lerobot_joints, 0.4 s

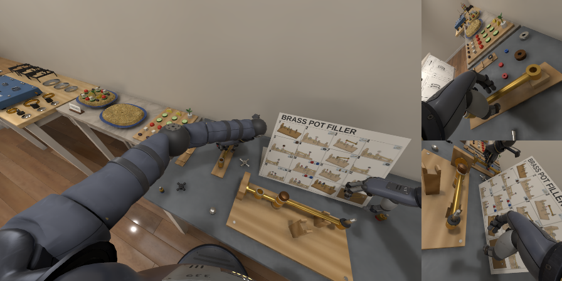R joints 99 103 -114 107 114 -50 -54, 381 -460 110, 0 0 -100, 71 71 0, 36, tips 14 21 124, 24 73 126, 6 73 125, -10 40 66, -21 39 59. L joints 75 -8 -94 52 54 -106 135, 589 1 56, 0 0 -100, -27 -96 0, 32, tips 15 -23 124, 24 -70 125, 6 -71 125, -10 -40 66, -21 -39 59. Torso joints 758. Base. Camera 129 12 608, 67 11 -73, 16 -99 0
{"right_j1.pos": 99.4, "right_j2.pos": 103.0, "right_j3.pos": -114.2, "right_j4.pos": 106.7, "right_j5.pos": 113.7, "right_j6.pos": -50.3, "right_j7.pos": -54.2, "right_grip.pos": 38, "right_thumb_x.pos": 14.4, "right_thumb_y.pos": 21.3, "right_thumb_z.pos": 124.1, "right_index_x.pos": 23.6, "right_index_y.pos": 72.6, "right_index_z.pos": 125.5, "right_middle_x.pos": 6.0, "right_middle_y.pos": 72.9, "right_middle_z.pos": 125.4, "right_ring_x.pos": -9.9, "right_ring_y.pos": 40.1, "right_ring_z.pos": 65.8, "right_little_x.pos": -21.2, "right_little_y.pos": 39.4, "right_little_z.pos": 59.1, "left_j1.pos": 75.0, "left_j2.pos": -7.5, "left_j3.pos": -94.3, "left_j4.pos": 52.3, "left_j5.pos": 53.6, "left_j6.pos": -105.9, "left_j7.pos": 134.7, "left_grip.pos": 33, "left_thumb_x.pos": 15.2, "left_thumb_y.pos": -23.3, "left_thumb_z.pos": 124.1, "left_index_x.pos": 23.7, "left_index_y.pos": -70.2, "left_index_z.pos": 124.9, "left_middle_x.pos": 6.1, "left_middle_y.pos": -70.7, "left_middle_z.pos": 125.1, "left_ring_x.pos": -10.1, "left_ring_y.pos": -40.4, "left_ring_z.pos": 65.9, "left_little_x.pos": -21.0, "left_little_y.pos": -39.5, "left_little_z.pos": 59.4, "t1.pos": 757.6, "forward.pos": 0.0, "left.pos": 0.0, "turn_left.pos": 0.0}

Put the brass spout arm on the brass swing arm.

{"right_j1.pos": 99.4, "right_j2.pos": 103.0, "right_j3.pos": -114.2, "right_j4.pos": 106.7, "right_j5.pos": 113.7, "right_j6.pos": -50.3, "right_j7.pos": -54.2, "right_grip.pos": 38, "right_thumb_x.pos": 14.2, "right_thumb_y.pos": 21.3, "right_thumb_z.pos": 124.0, "right_index_x.pos": 24.4, "right_index_y.pos": 72.4, "right_index_z.pos": 125.7, "right_middle_x.pos": 6.0, "right_middle_y.pos": 72.8, "right_middle_z.pos": 125.4, "right_ring_x.pos": -10.0, "right_ring_y.pos": 39.8, "right_ring_z.pos": 66.2, "right_little_x.pos": -20.9, "right_little_y.pos": 39.5, "right_little_z.pos": 59.2, "left_j1.pos": 75.0, "left_j2.pos": -7.5, "left_j3.pos": -94.2, "left_j4.pos": 52.4, "left_j5.pos": 53.5, "left_j6.pos": -106.0, "left_j7.pos": 134.7, "left_grip.pos": 25, "left_thumb_x.pos": 15.2, "left_thumb_y.pos": -27.3, "left_thumb_z.pos": 124.1, "left_index_x.pos": 23.7, "left_index_y.pos": -67.2, "left_index_z.pos": 124.9, "left_middle_x.pos": 6.1, "left_middle_y.pos": -65.7, "left_middle_z.pos": 125.1, "left_ring_x.pos": -10.1, "left_ring_y.pos": -40.5, "left_ring_z.pos": 66.0, "left_little_x.pos": -20.9, "left_little_y.pos": -39.5, "left_little_z.pos": 59.6, "t1.pos": 757.6, "forward.pos": -0.1, "left.pos": 0.0, "turn_left.pos": 0.0}
